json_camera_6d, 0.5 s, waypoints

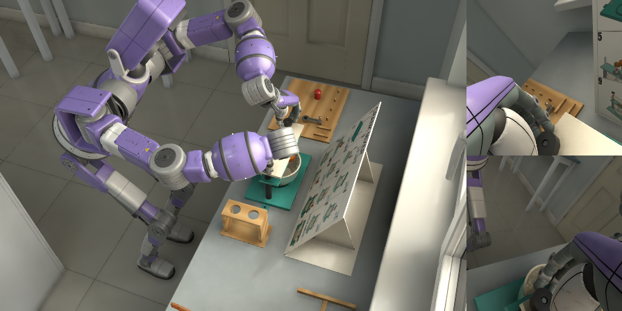R 96 26 1464, 6 66 75, -22 -72 65, 25, tips 15 24 125, 24 64 126, 6 64 126, -10 40 66. L 168 -104 1574, 8 64 76, -73 56 -39, 27, tips 12 -24 124, 24 -67 126, 7 -64 125, -10 -40 66. Base. Camera 1287, -8 -66 -75
{"right": {"position": [0.096, 0.026, 1.464], "rotation": [-0.974, 0.205, -0.100, -0.219, -0.724, 0.654], "gripper": 0.025, "thumb": [0.015, 0.024, 0.125], "index": [0.024, 0.064, 0.126], "middle": [0.006, 0.064, 0.126], "ring": [-0.010, 0.040, 0.066]}, "left": {"position": [0.168, -0.104, 1.574], "rotation": [0.682, 0.524, -0.511, -0.727, 0.564, -0.392], "gripper": 0.027, "thumb": [0.012, -0.024, 0.124], "index": [0.024, -0.067, 0.126], "middle": [0.007, -0.064, 0.125], "ring": [-0.010, -0.040, 0.066]}, "base": [0.000, 0.000, 0.000]}

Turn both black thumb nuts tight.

{"right": {"position": [0.096, 0.028, 1.465], "rotation": [-0.816, -0.397, 0.420, 0.576, -0.628, 0.523], "gripper": 0.004, "thumb": [0.017, 0.052, 0.116], "index": [0.021, 0.050, 0.121], "middle": [0.005, 0.050, 0.120], "ring": [-0.010, 0.040, 0.063]}, "left": {"position": [0.169, -0.103, 1.574], "rotation": [-0.079, 0.771, -0.632, -0.994, -0.014, 0.107], "gripper": 0.012, "thumb": [0.016, -0.036, 0.122], "index": [0.023, -0.057, 0.124], "middle": [0.006, -0.057, 0.123], "ring": [-0.010, -0.040, 0.065]}, "base": [0.000, 0.000, 0.000]}
